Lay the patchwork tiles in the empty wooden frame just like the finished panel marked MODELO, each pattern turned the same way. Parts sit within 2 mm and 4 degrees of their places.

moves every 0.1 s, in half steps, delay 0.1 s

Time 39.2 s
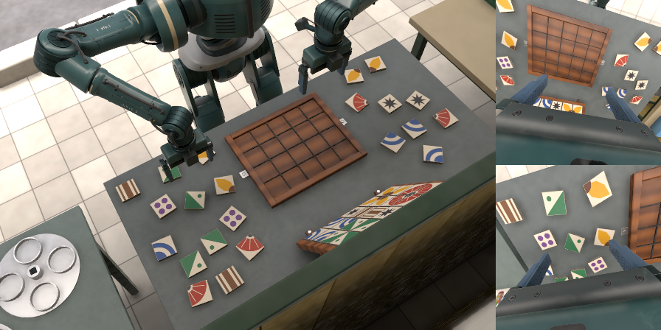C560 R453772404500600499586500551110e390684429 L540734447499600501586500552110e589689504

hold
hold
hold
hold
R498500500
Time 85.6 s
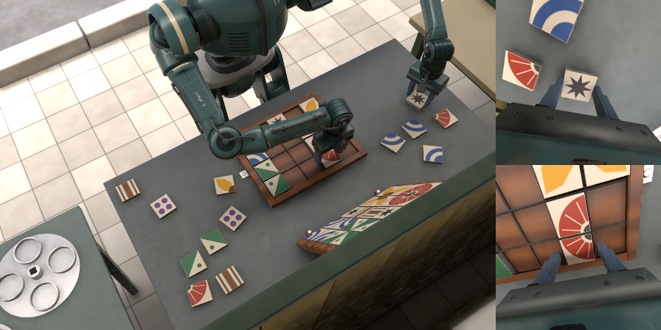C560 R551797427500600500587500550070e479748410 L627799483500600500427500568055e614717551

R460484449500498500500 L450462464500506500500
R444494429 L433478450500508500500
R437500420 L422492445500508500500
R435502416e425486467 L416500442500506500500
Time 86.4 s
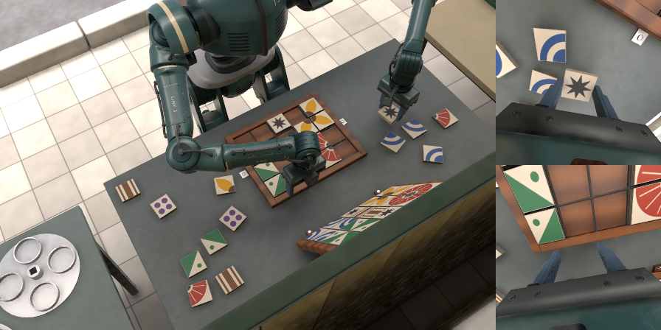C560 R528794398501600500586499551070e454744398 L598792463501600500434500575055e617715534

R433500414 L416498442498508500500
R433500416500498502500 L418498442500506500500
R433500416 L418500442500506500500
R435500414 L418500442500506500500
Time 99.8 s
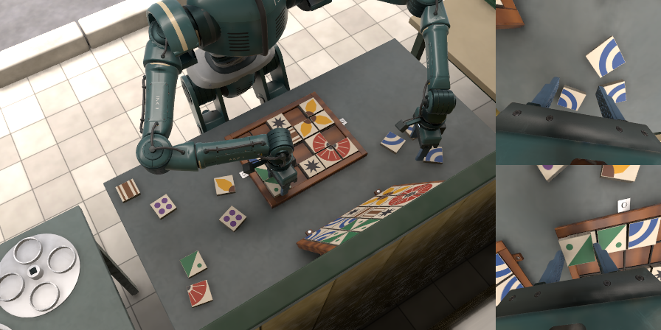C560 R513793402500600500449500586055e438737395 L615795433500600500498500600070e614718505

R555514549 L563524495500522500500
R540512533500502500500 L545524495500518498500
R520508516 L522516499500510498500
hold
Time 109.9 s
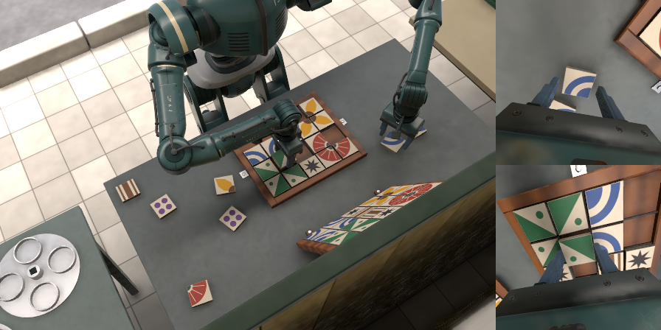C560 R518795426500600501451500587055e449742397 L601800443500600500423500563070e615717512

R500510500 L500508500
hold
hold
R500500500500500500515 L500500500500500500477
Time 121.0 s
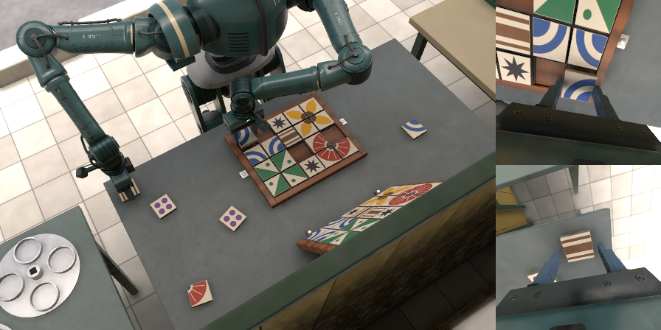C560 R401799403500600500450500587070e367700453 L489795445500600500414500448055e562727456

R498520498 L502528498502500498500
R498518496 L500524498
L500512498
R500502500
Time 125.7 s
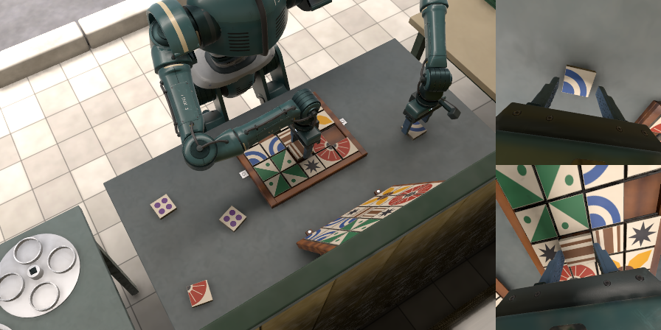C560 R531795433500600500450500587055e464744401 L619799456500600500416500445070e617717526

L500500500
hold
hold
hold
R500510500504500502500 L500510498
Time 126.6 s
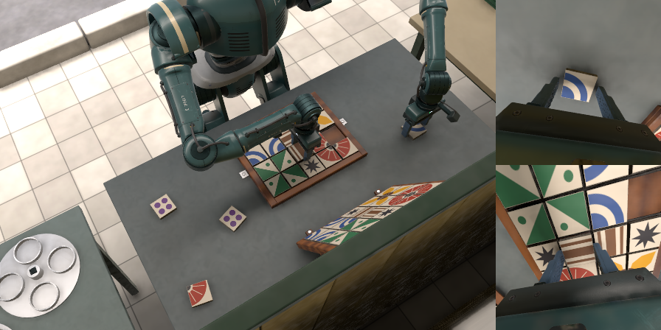C560 R531799433499600503450497587055e463746401 L620802455500600500416500445070e617718525

hold
hold
R500500500500500500515 L500500500500500500477
hold
hold
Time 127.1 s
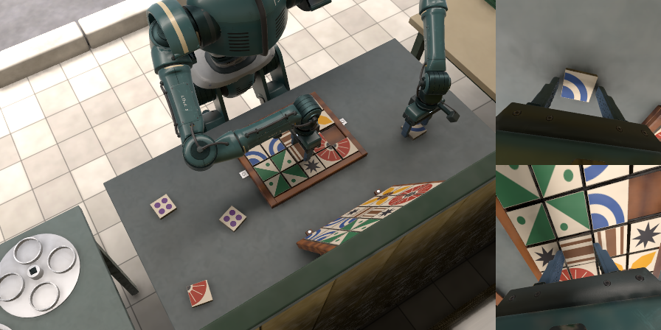C560 R531799433499600503450497586060e463746401 L620802455500600500416500445068e617719525

hold
hold
hold
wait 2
R498482498 L498476500
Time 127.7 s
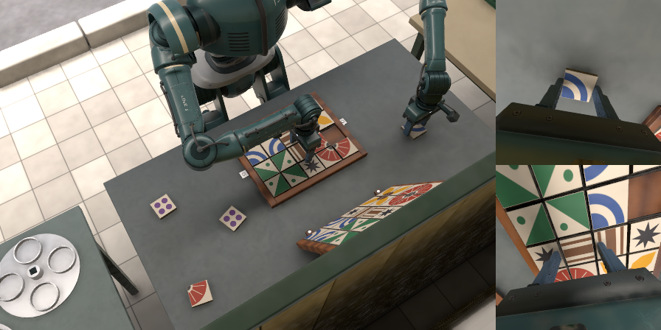C560 R531799433499600503450497586070e463746401 L620802455500600500416500445055e617719525

R495466491 L490452499
R481472470498502500500e476476483 L466446500
R464490447500504500500 L442458499500502500500
R450500428500506500500 L420478497
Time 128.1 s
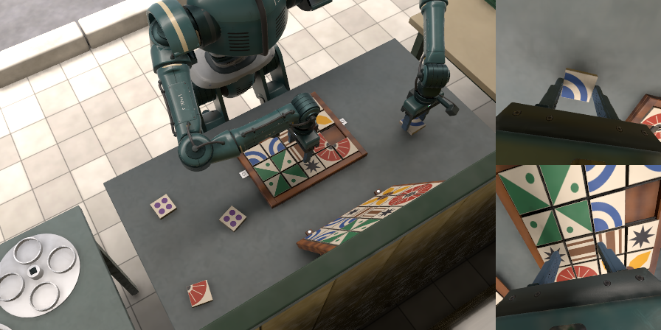C560 R528794429499600502451498587070e461743400 L615794455500600500416500446055e617716527

R443500417500506500500 L406492497
R440500410 L398500498e499496476
R440500410500504500500 L400500498e496494469
R440502409498506500500 L400500498500500502490e496498461
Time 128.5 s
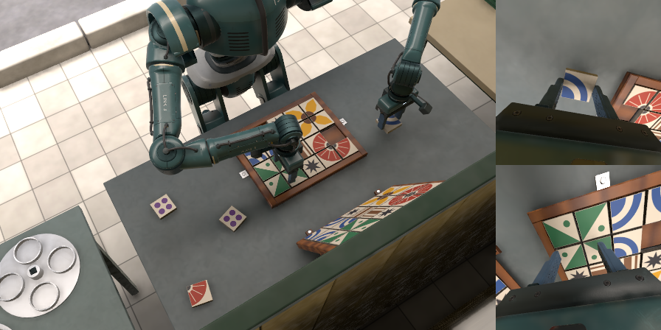C560 R516794411499600503454497589070e445740396 L595792455501600500416501446055e617715524

R440502410 L402500497e495502457
R442500413498504500500 L402500497500502502500e494502451
R442500413500506500500 L402500499e489504440
R442500411 L402500499e484504434
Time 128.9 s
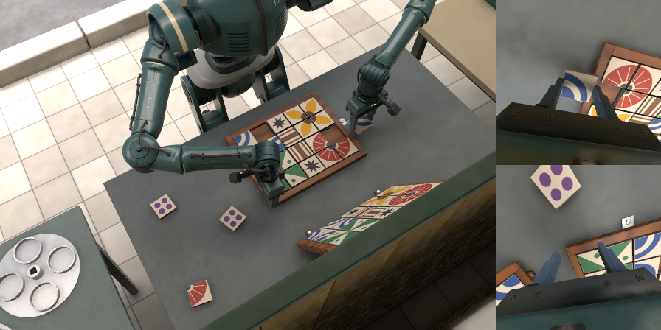C560 R503794392500600502457498590070e430737396 L574792455500600500415500447055e616715515

R442500411498504500500 L402502499e478504427
R440500410498506500500 L402500497
R440500410 L400498496
R440500410500504500500 L398500498
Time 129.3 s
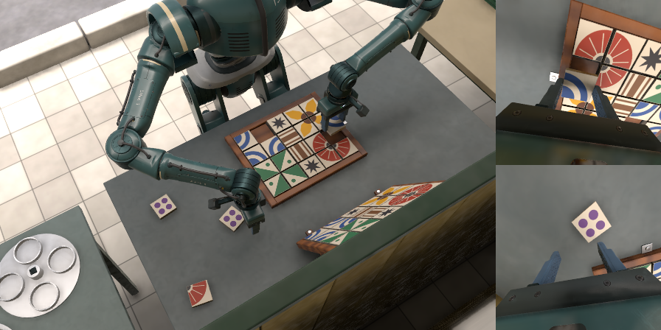C560 R490794373500600502460498592070e421734397 L553792454500600500415500447055e612716500

R442500411498504500500 L402500499500502500500
R442500411498506500500 L402500499
R442500411498506500500e502490496 L400500496
R442500411e509488495 L402500497
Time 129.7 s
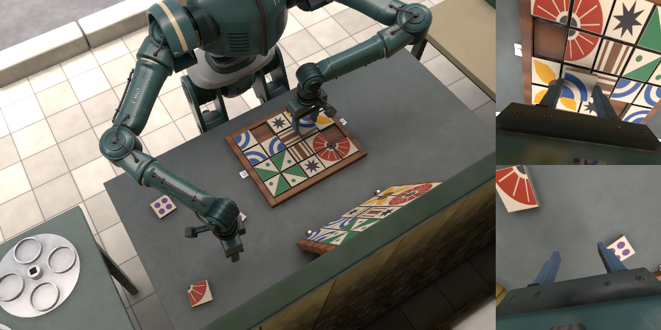C560 R477794354500600502463499593070e417732398 L531792454501600500415501448055e601719482

R442502411498504502500 L400500498
R445508415498506502500 L405504499
R449514420498506500500 L412508498500502502500
R459522435 L430512498e436510460
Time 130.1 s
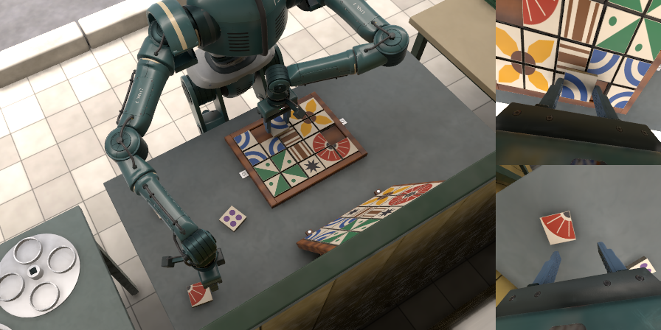C560 R465795335500600501467499594070e421731396 L511793454501600500415501448055e585723467

R471526454498502500500 L448514500e455512475
R485518476 L474510499e473506487
Le492502497
L500500500
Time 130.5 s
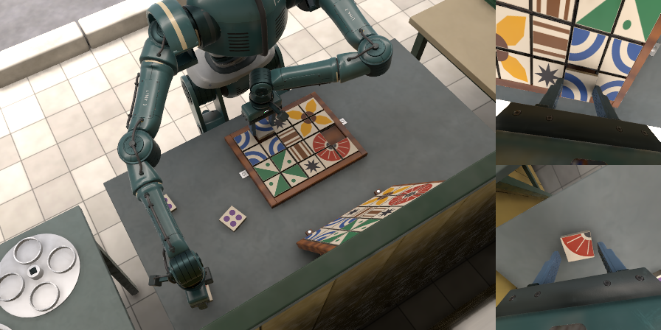C560 R459799327501600500468500595070e429732395 L502795453500600500414500448055e575725461

R502500500
hold
hold
hold
R498512500500502500500 L500510498498500498500
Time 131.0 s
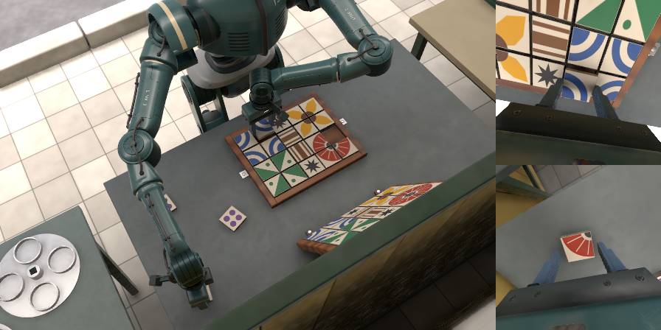C560 R459799327500600500468500595070e429732395 L502795453500600500414500448055e575725461

R496522500 L502518496496502496500
R498520500 L502516498
R500508500 L500510500
L500504500
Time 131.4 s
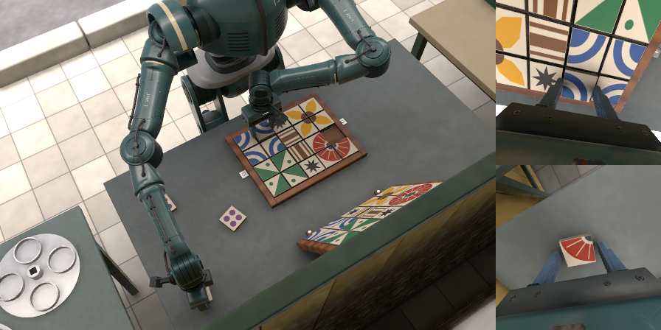C560 R459802327500600500469500595070e430734395 L502798453502600499414501449055e574726460

hold
R498500500500500500477 L500500500500500500515
hold
R500500500
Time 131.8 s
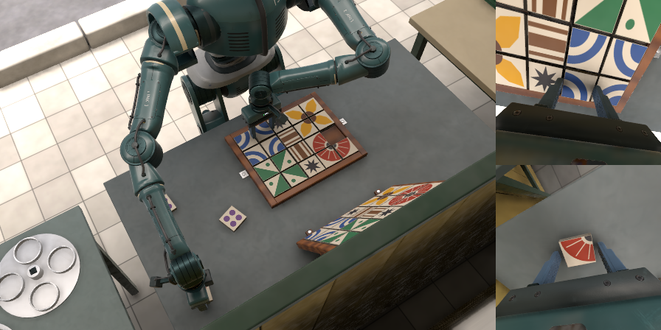C560 R459802327500600500469500595070e430734395 L502798453502600499414501449057e574727460

hold
hold
hold
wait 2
R502476502500494500500 L504484500
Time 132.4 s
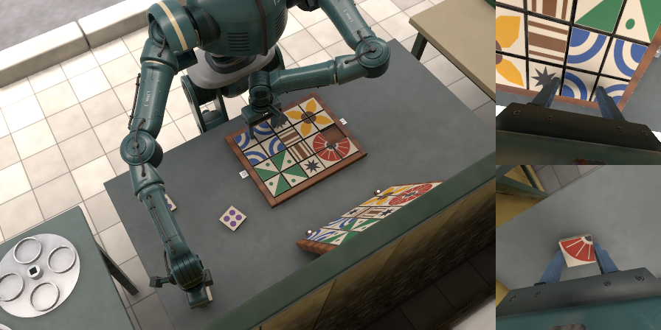C560 R458802327500600500469500595055e430734395 L502798453502600499414501449070e574727460

R507454509500488500500 L510470503
R523448527500478500500 L525472507
R540460551500470500500 L543484513
R556478571500468500500e461488508 L563490515
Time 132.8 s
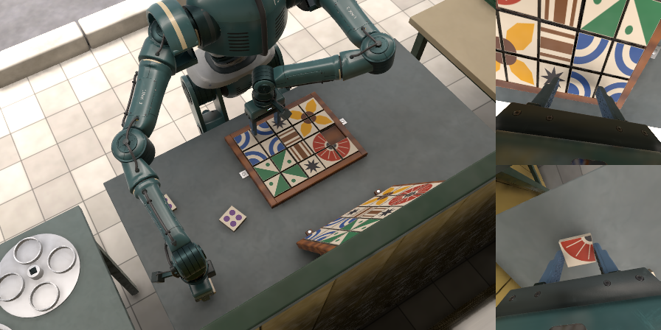C560 R462794331500600500458500591055e426731395 L505794454502600499414501449070e577724461

R565492584502466500500 L572490518
R568500588502466500500 L574488519
R570500591502466500500 L576486519502498500500
R570500589500466500500 L574488519
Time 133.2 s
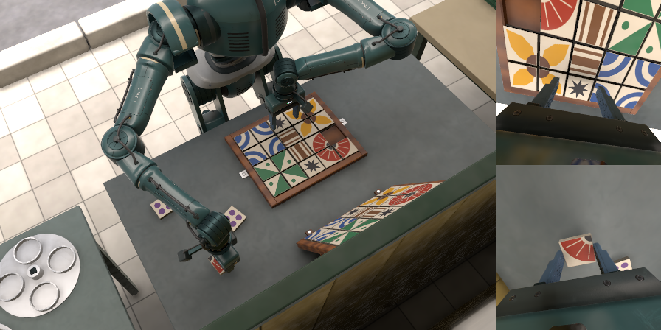C560 R474792346500600500439500579055e419730397 L519792457501600499414501449070e591721471

R570500589500466500500 L576488519
R568502588502466500500 L576488519e556476571
R571500587502466500500e529504493 L576488521e552476576
R571500587500466498500e537504492 L574488521e547480582
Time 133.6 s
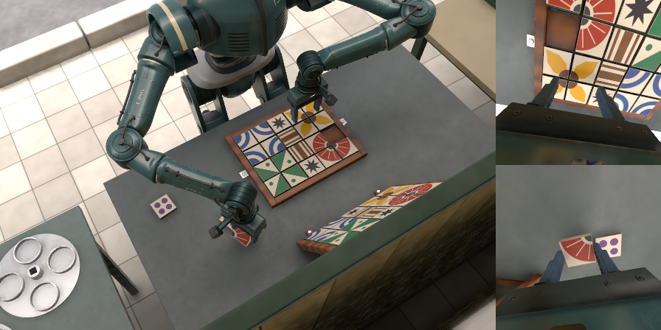C560 R489793365499600500421500562055e422732396 L535789461501600499414501448070e604717485

R571498587500466498500e543506493 L576488521e542484585
R569500586502466500500e549510494 L574488519e536486589
R569500586502466500500e557510495 L574488519e530488590
R570500589500466500500 L576488519e524492591
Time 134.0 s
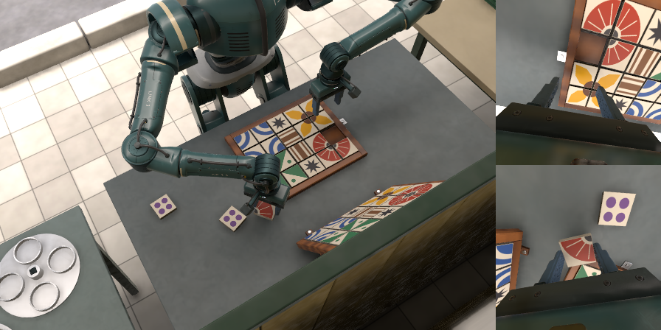C560 R506793385500600500407500537055e431733395 L553786466501600499414500448070e613713504

R570498589500466500500 L576488519502500500500e519492593
R569498586500466500500 L576488519e512494588
R569498584500466500500 L576486519e505494581
R571500587500466498500 L576488521
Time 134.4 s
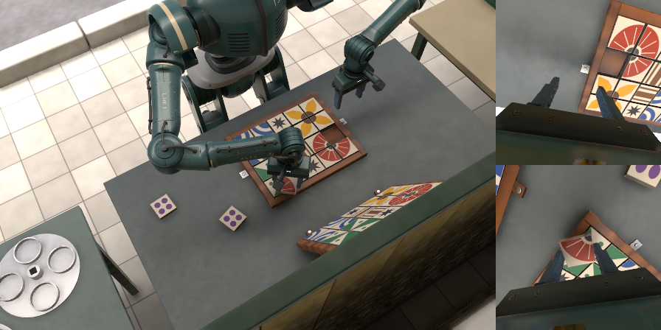C560 R519793402499600500401499516055e445736394 L567784469500600500414500448070e617712523

R569500586500468498500 L574488521
R569500586500468500500 L574488519500500500500
R571500587500466500500 L576488519
R571498587500466500500 L576488519
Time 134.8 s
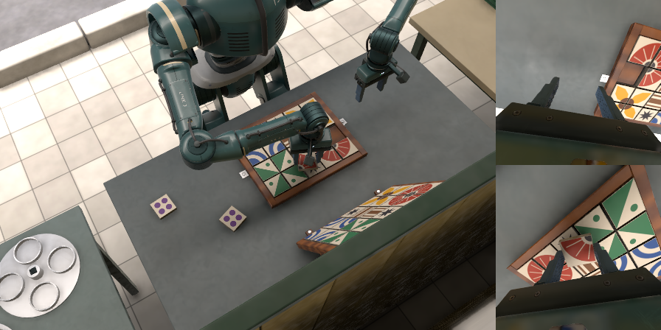C560 R534793420500600500400500491055e463737398 L583781474500600500414500449070e616712540

R570500589500466500500 L576486519
R567504582500466498500 L572488518
R561508578502466498500 L566490518
R549512562500470498500 L553492514502500500500
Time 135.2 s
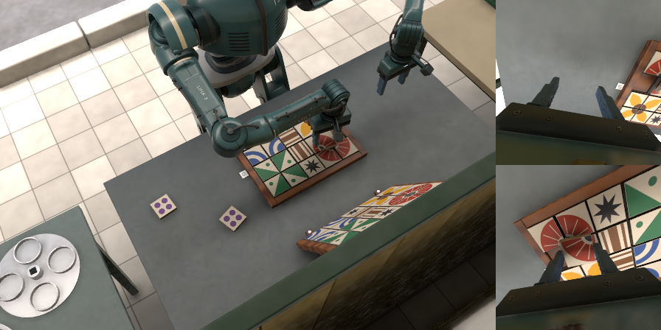C560 R551793441500600500407500463055e482738407 L601778478500600500414500449070e614713551

R535514544500476500500 L539494511
R520510522500486500500 L522496505
hold
R500500500
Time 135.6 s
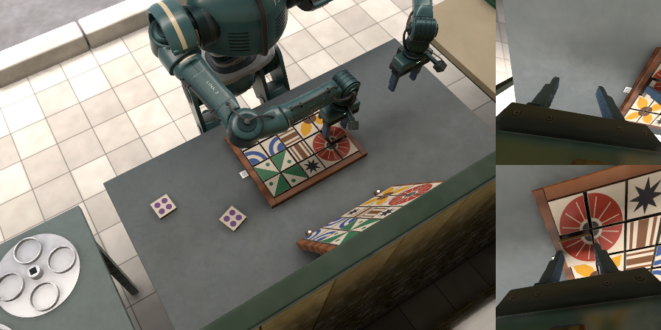C560 R557796449499600500414499450055e491739414 L608777480500600500414500449070e613714554

hold
hold
R498510500
R498518498500502502500
R500518498
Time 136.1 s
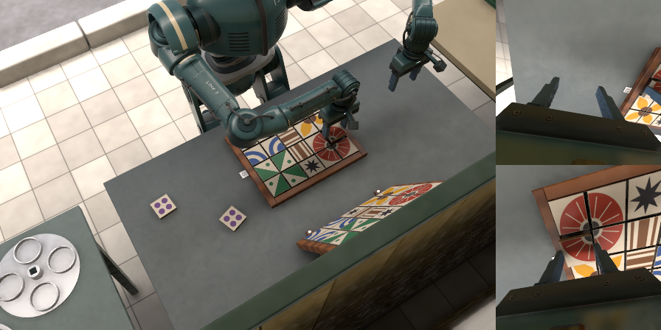C560 R557796449500600500413500450055e491739414 L608777480500600500414500449070e613714554

R500508500500500502515
hold
R500500500
hold
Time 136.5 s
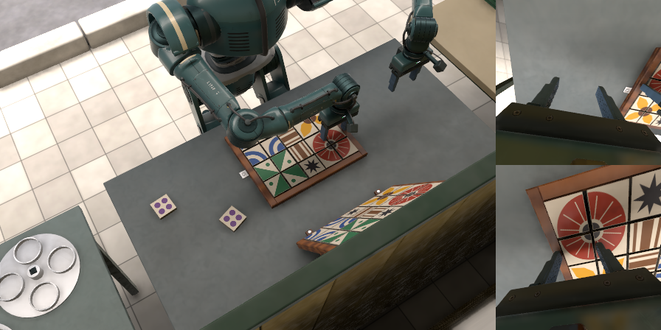C560 R557799448498600500413498450070e491740415 L608777480500600500414500449070e613714554

hold
hold
R498482500500500500520
R493464495
R474462483e477476471
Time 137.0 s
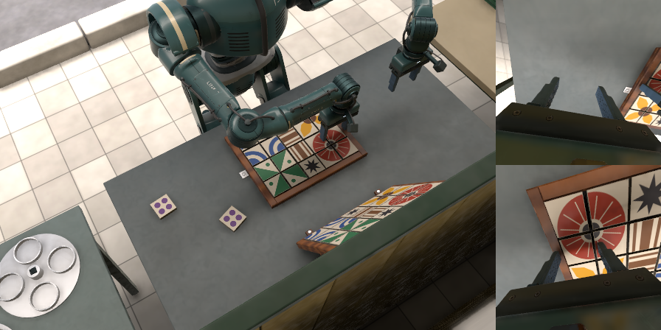C560 R557799448498600500413498450070e491740415 L608777480500600500414500449070e613714554

R453470470
R436468458
R429464454
R423462451500500498500
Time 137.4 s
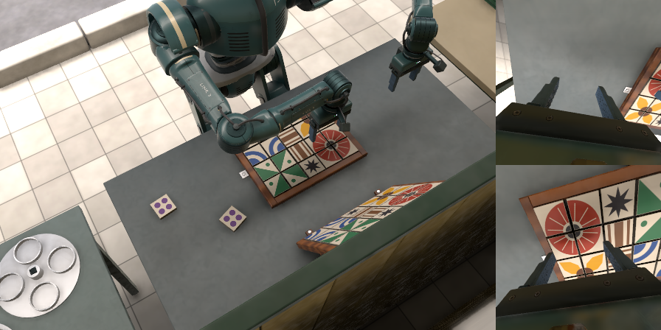C560 R548790443498600500413499450090e484735407 L608777480500600500414500449070e613714554

R423462453
R421462451
R423462451
R427464453
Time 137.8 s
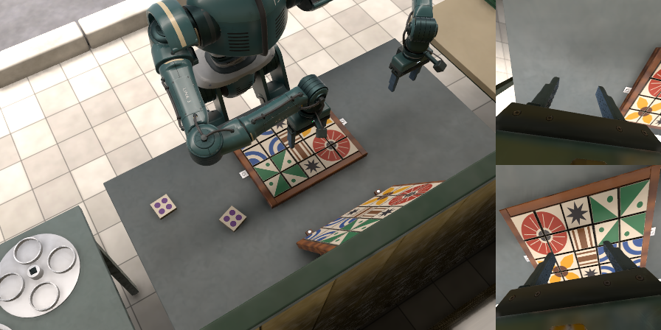C560 R532782433500600500413500451090e466732398 L608777480500600500414500449070e613714554

R430466458
R444474465
R463482476500500500500
R480490486
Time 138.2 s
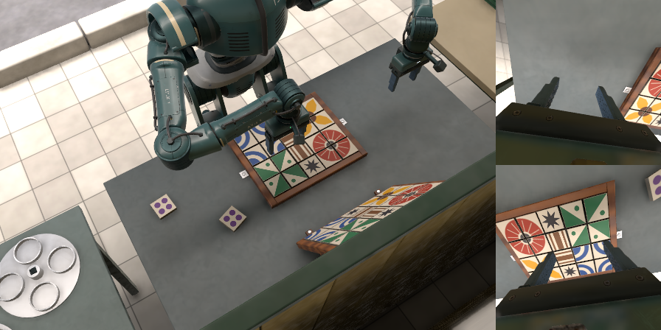C560 R517774424500600500413500451090e450728393 L608777480500600500414500449070e613714554

hold
hold
hold
hold
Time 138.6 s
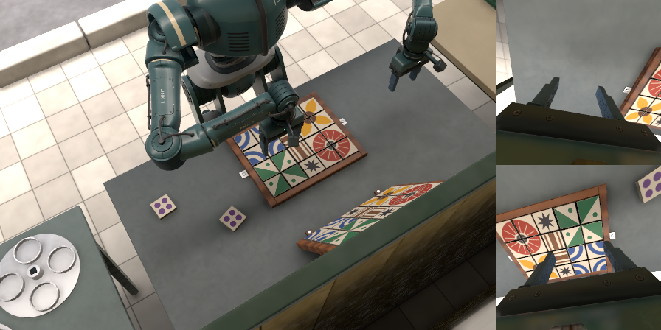C560 R515773422500600500413500450090e447727393 L608777480500600500414500449070e613714554

hold
hold
hold
hold
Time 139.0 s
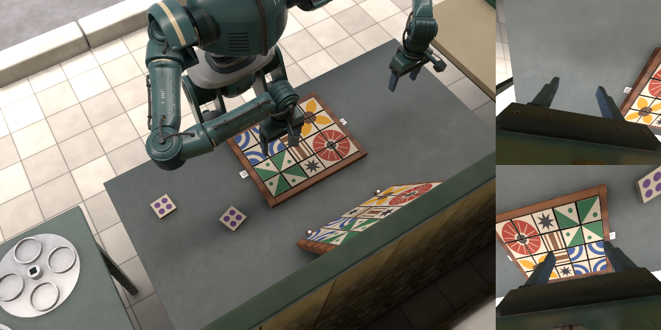C560 R515773422500600500413500451090e447727393 L608777480500600500414500449070e613714554

hold
hold
hold
hold
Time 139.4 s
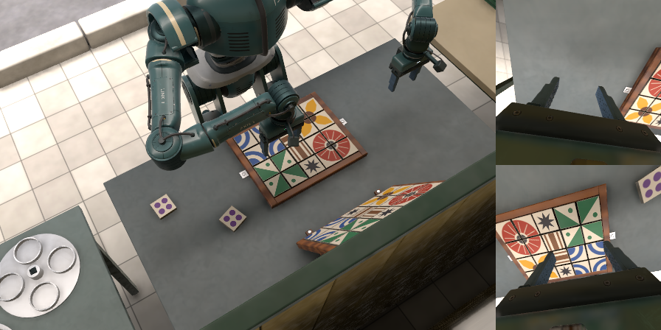C560 R515773422500600500413500451090e447727393 L608777480500600500414500449070e613714554

done
